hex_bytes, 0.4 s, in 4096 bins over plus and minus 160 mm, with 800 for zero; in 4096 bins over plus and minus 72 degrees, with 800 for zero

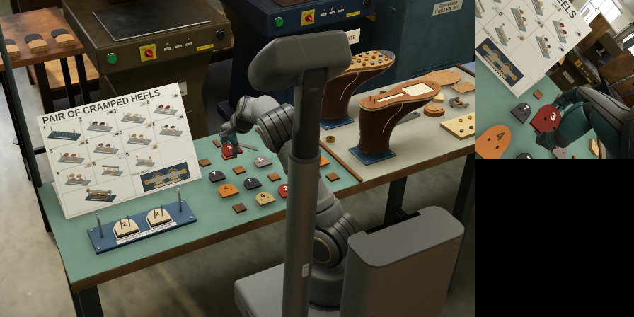R -38 1007 1443, 0 100 0, -45 0 89, 49, tips 13 8 104, 18 70 105, 4 70 105. Base. Camera 1133, -1 59 81, 100 2 0

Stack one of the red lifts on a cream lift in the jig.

CD171E8008057FF8089348017D280B7FC81580A800800800800800800
